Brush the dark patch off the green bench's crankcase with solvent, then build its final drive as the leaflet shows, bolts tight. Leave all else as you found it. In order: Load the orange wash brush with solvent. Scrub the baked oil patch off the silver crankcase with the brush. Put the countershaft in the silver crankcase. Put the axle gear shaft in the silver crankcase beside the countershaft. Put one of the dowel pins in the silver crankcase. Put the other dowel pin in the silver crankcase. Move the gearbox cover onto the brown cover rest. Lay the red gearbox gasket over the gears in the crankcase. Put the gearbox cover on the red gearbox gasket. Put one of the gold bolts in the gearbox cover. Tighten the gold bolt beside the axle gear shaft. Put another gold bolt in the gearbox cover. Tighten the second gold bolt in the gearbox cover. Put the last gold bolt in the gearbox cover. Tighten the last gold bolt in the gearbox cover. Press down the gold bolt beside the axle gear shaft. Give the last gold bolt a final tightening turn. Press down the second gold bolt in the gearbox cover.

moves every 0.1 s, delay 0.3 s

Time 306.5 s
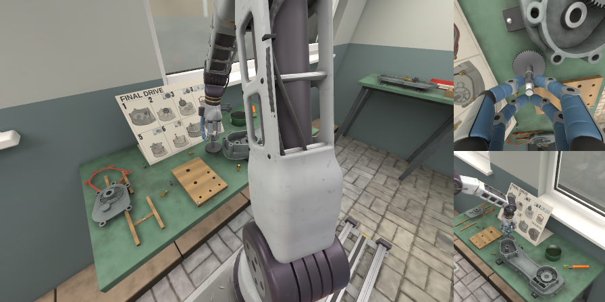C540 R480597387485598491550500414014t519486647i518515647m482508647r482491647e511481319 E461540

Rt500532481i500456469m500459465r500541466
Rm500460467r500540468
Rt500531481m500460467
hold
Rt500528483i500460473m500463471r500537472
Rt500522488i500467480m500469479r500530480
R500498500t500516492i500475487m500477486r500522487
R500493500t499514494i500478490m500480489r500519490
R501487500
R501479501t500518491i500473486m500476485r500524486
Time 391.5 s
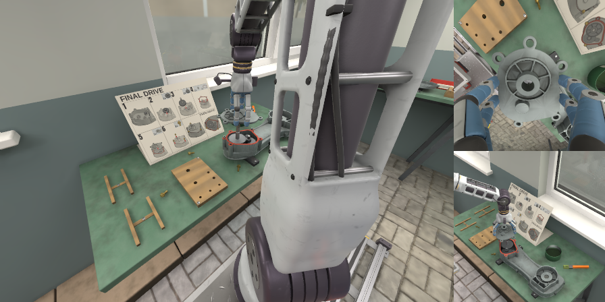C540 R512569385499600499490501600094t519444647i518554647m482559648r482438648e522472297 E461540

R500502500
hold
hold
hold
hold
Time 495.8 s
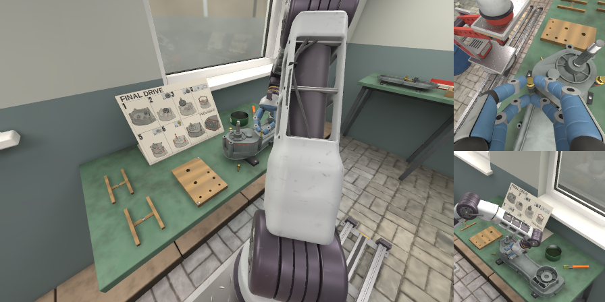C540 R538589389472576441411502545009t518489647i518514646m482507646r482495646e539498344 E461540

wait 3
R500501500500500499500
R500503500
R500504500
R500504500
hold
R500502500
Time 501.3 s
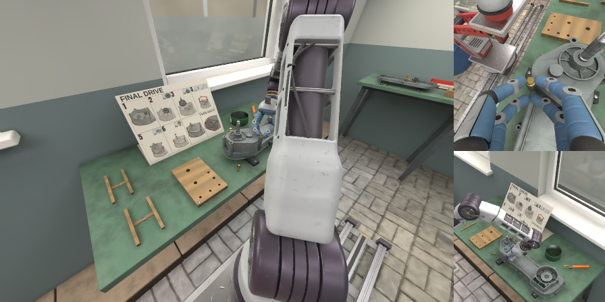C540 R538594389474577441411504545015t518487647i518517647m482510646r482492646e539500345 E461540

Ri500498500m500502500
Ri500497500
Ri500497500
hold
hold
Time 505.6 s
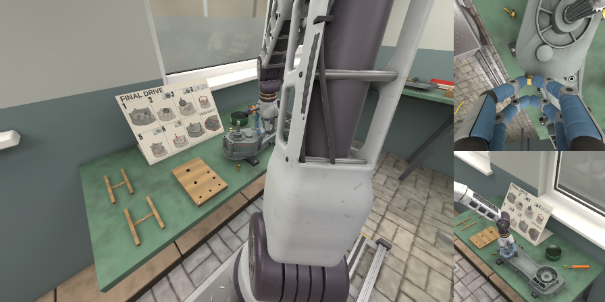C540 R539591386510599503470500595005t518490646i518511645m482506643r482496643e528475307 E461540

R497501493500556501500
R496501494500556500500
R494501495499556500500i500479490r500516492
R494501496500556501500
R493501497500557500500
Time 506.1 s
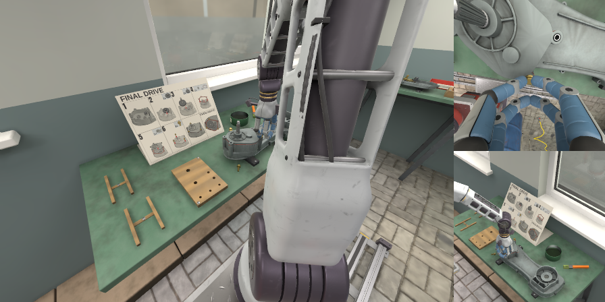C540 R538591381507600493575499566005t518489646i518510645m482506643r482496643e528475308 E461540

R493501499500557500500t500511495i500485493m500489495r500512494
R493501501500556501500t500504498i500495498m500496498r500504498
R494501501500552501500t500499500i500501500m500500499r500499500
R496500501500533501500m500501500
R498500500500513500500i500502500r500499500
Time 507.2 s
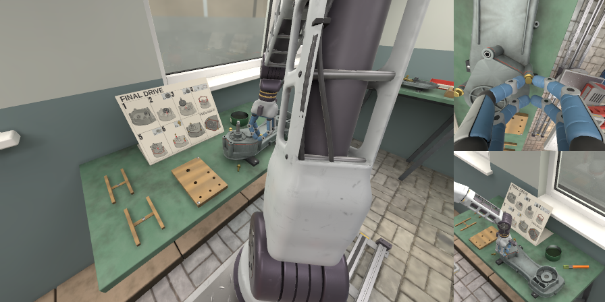C540 R533591381495600492581500441012t518485646i518513646m482509644r482493644e529475308 E461540

Ri500501501m500505502r500493502
Ri500502501m500505502r500494502
Rm500504502
Rt500499500r500498501
hold
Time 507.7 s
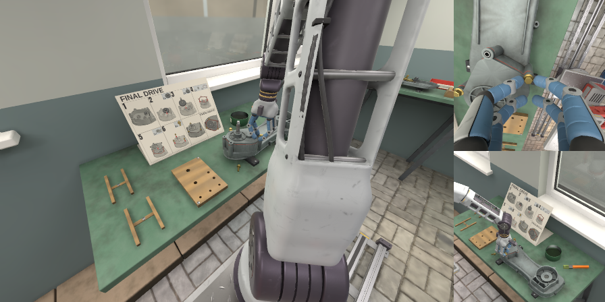C540 R533591381495600492581500442016t518484646i518515646m482513645r482487645e529475308 E461540

R500500500500496500500r500499500
R503499499499477500500
R506499498499456500500
R507500498500446500500
R507500500500444500500
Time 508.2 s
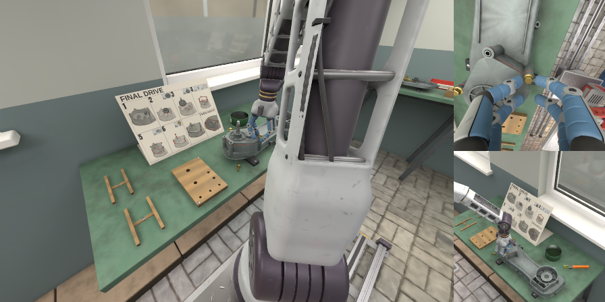C540 R533591381495600492585500447018t518483646i518517647m482516646r482484647e529475308 E461540

R507500502500444500500
R507500503500444500500
R507500504500443499500
R506500505500443499500
R504500506499444500500
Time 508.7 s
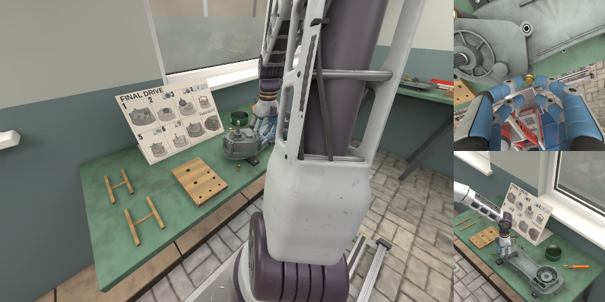C540 R537591381504600491590500543018t518483646i518517647m482516647r482483646e528475309 E461540

R502500507500444500500
R500500508500444500500
R499499508500444499500
R498500508500444499500
R497500506500444500500
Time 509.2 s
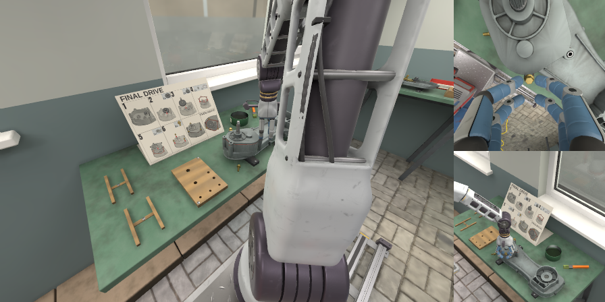C540 R540591384510600500497500600018t518483646i518517647m482516647r482483646e528475307 E461540

R496500506500444500500
R494500505500444500500
R493500503499444500500
R493500502500443499500t500501500i500498500m500498500r500501500
R493500500500443500500t500504500i500495500m500495500r500504500
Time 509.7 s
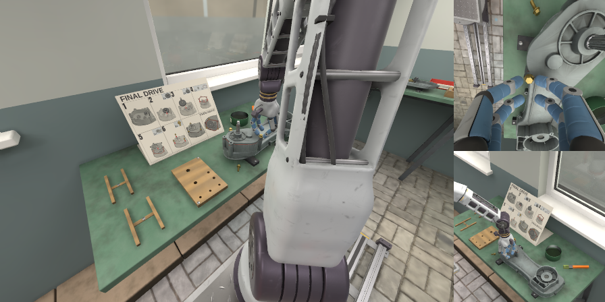C540 R538590388506599509418500557018t518483646i518517647m482516647r482483646e528475306 E461540

R493500499500448500500
R496501499500467500500t500504500i500495500m500495500r500504500
R499501500500491500500i500499500m500499500r500502500
R503500501500521500500t500504498i500492497m500493497r500506497
R506500501500544500500t500510495i500483492m500485492r500515493
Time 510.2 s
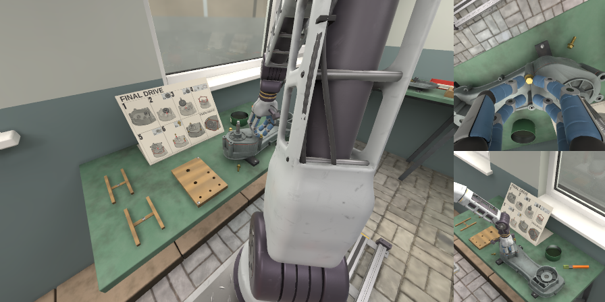C540 R534591388496599509408500460011t518487646i518513647m482512647r482487646e528475306 E461540

R507500500500555500500t500515493i500475487m500478488r500522489
R508500499500556500500m500483491r500517491
R507500497500556500500t500515493m500483492r500517492
R507500496500557500500
R506500495500557500500
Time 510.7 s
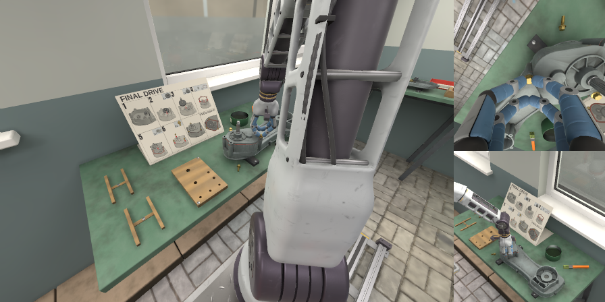C540 R537591388503600509405500532007t518489645i518511646m482505643r482494643e528475306 E461540

R504500494501556500500m500483491
R503500493501556500500
R501500492500556500500
R500500493500556500500
R498500493500557500500
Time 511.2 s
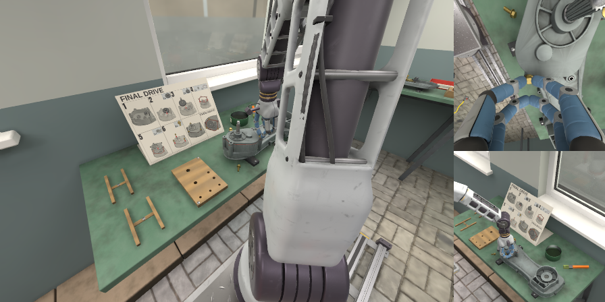C540 R539591386510599503470500595006t518489645i518511646m482505644r482494644e528475307 E461540

R497500493500557501500
R496500494500556501500
R494500495500556500500
R493501497500556500500
R493501498500556500500
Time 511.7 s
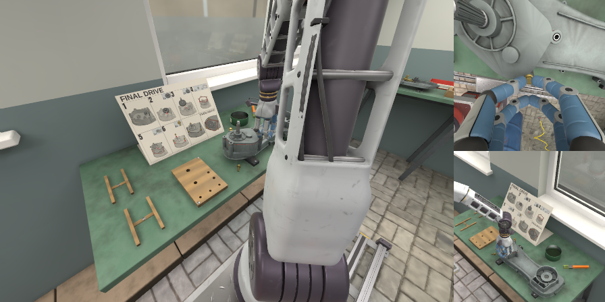C540 R539591382507600493568500573006t518489646i518511646m482505644r482494644e528475308 E461540

R493500499500557500500t500511495i500482492m500487493r500513493
R493500501500557500500t500504498i500494498m500495498r500505498
R493500502500552500500t500500499i500501500m500501500r500499500
R496500502500533500500t500499500
Ri500501500m500501500
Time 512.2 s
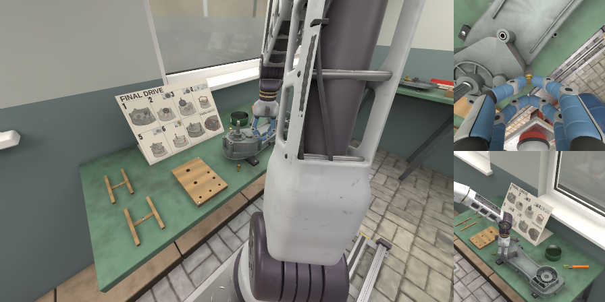C540 R534591380497599490595500468007t518488646i518511646m482505644r482494644e529476309 E461540

Rr500499500
R500500500501500500500t500498500i500503500m500502500r500498500
hold
hold
Rt500499500m500504501r500496501
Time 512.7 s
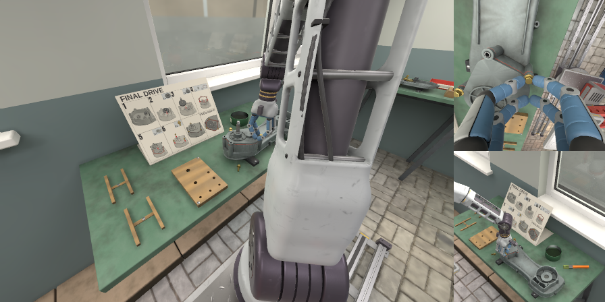C540 R533591381494600492581500442012t518486646i518514646m482507644r482491644e529476309 E461540

Ri500501500m500507501r500495501
Rm500507501r500494501
Ri500501500m500505501r500496501
Rm500503501r500497501
Rt500499500m500502501
R500500500500496500500t500499501
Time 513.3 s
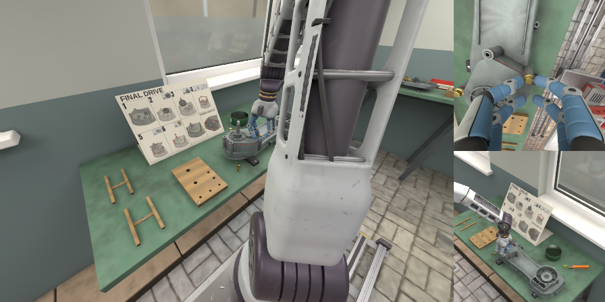C540 R533591381494600492581500442016t518484646i518516646m482514645r482485645e529475309 E461540

R503499499500477500500
R506499498499456500500
R507499498499446500500
R507500500500444500500
R508500501500444500500
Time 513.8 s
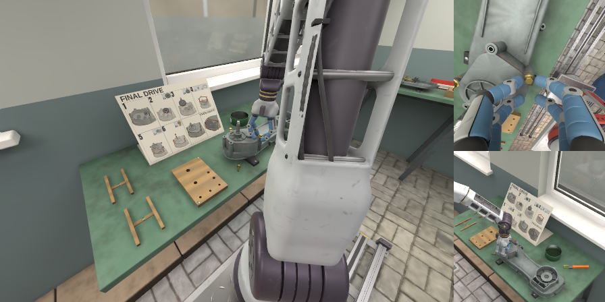C540 R534591381496600491592500462018t518483647i518517646m482516646r482484646e529475309 E461540

R508500502500444499500
R506500504500444499500
R505500506500444500500
R504500507500444500500
R503500507500443500500
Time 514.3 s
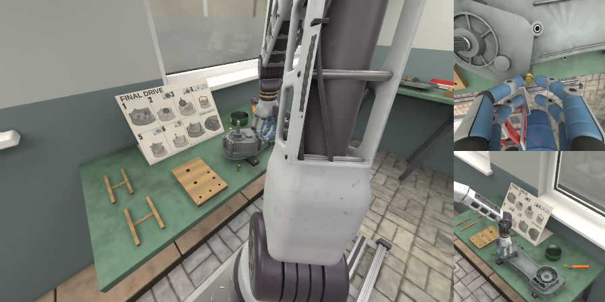C540 R538590381507600493573500569018t518483647i518517646m482517646r482484646e528475308 E461540

R500500507500443499500
R499500507500444499500
R498500507500444500500
R497500507499444500500
R495500506500444500500
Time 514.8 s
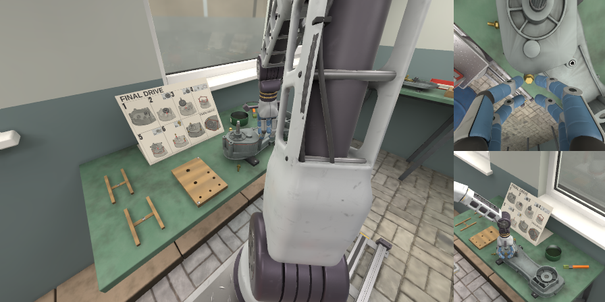C540 R539591385510599502487500599018t518483647i518517646m482517646r482484646e528475307 E461540

R494500505500444500500
R494500503500444499500
R493501502500444499500t500503499i500499500m500499500r500501500
R492500500500443500500t500506499i500496500m500496500r500504500
R493500499500447500500t500505500
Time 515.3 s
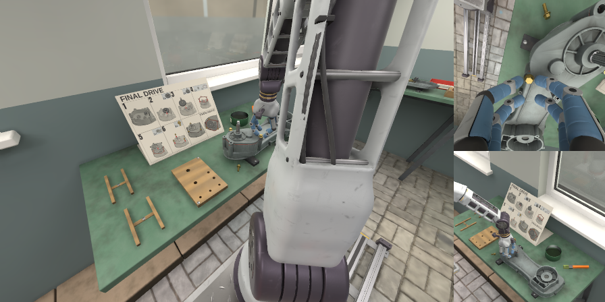C540 R537591389503599510404500529018t518483647i518517646m482517646r482484646e528475306 E461540

R496500499500467500500t500504500i500496500m500495500r500504500
R499501500500492500500t501500500i500498500m500498500r500501500
R503501501500521500500t500506497i500491496m500492497r500508497
R506500501500544500500t500512494i500482491m500484492r500516492
R507500500500554500500t500517492i500476488m500479489r500522489
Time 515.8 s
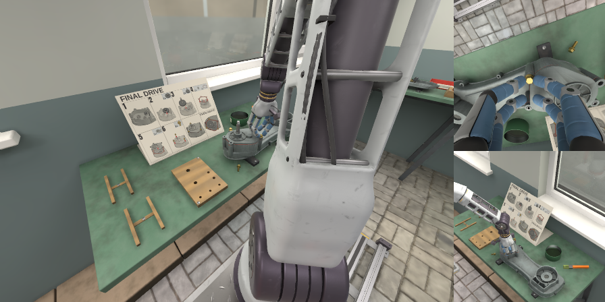C540 R534591389496599510408500461011t518487647i518514647m482512646r482488646e528475306 E461540

R507500499500556500500r500516492
R507500497500557501500r500516492
R507500496500557501500
R505500495500556500500
R504499494500556500500
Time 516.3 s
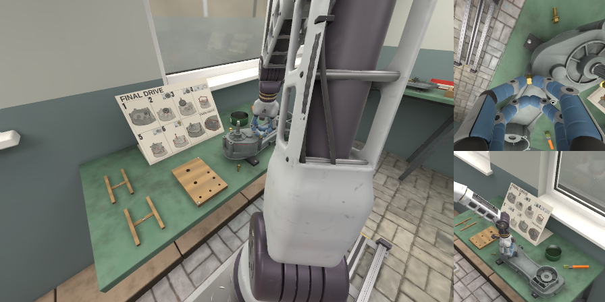C540 R538591388505600508414500551007t519489646i518512645m482505643r482495643e528475306 E461540

R503500493501557500500
R501500493500557500500
R499500493500556500500
R498500493500556500500
R497500493500556500500
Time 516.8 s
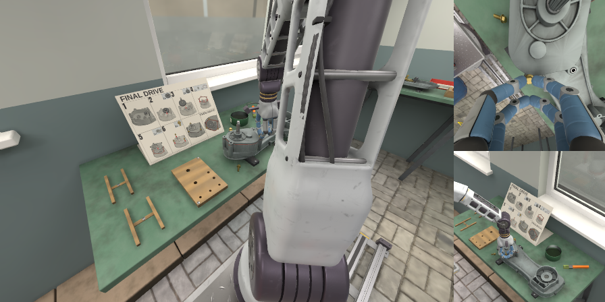C540 R540591384510600500501500600007t519489646i518511645m482505643r482495643e528475308 E461540

R495500494500557500500
R494500496501557500500
R493500497501556501500
R493500498500556501500
R493500500500556500500t500512494i501483493m500488494r500512494
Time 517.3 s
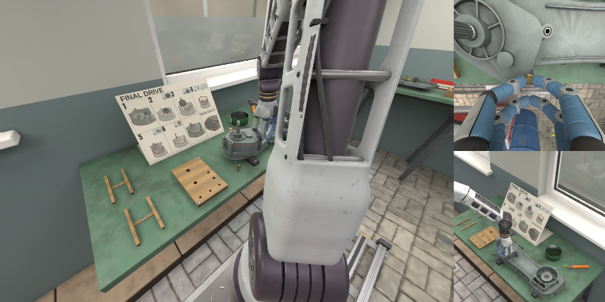C540 R537591381505599491587500549007t519489646i518511645m482505643r482495643e528476309 E461540

R493500502500556500500t500504498i500494498m500496498r500504498
R494500503500553500500t500499500i500501500m500501500r500499500
R496500502500533500500
R499499501500512500500
R500499500t500499500i500501500m500501500r500499500
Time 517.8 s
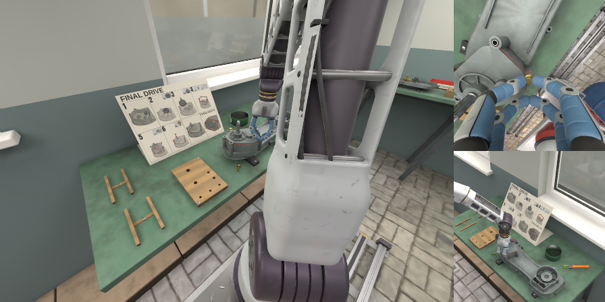C540 R533591381495599491587500451009t518487646i518512646m482507644r482494643e529476309 E461540

Rt500498500i500502500m500502500r500498500
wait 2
Rt500499500m500504501r500496501
Rt500499500i500501500m500506502r500494502
Rt500499500m500506502r500494502
Ri500501501m500505502r500495502
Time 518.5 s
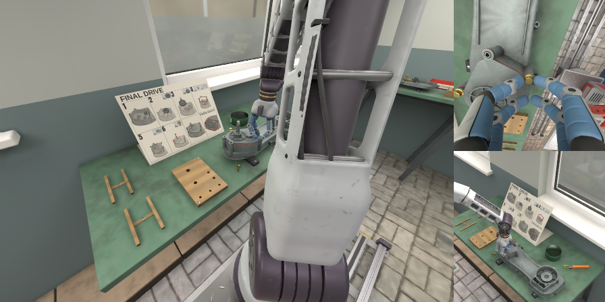C540 R533591381494599492581500442015t518484646i518515646m482510644r482491644e529476309 E461540

hold
Ri500501500r500498501
R501500500500496500500
R503500499500477500500
R505500498500456500500
R507500498500446500500
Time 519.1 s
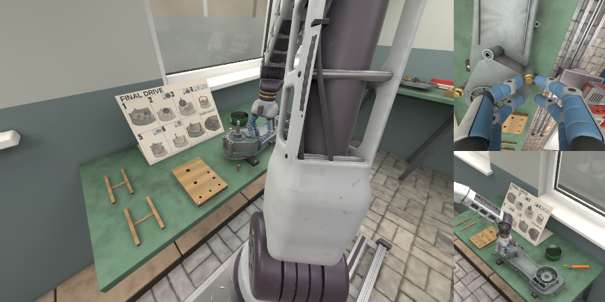C540 R533591381494599492582500442017t518484646i518516647m482516646r482484646e529476309 E461540

R508499499500444500500
R508499501500444500500
R507500503500444500500
R506501504500444499500
R505500505500444499500
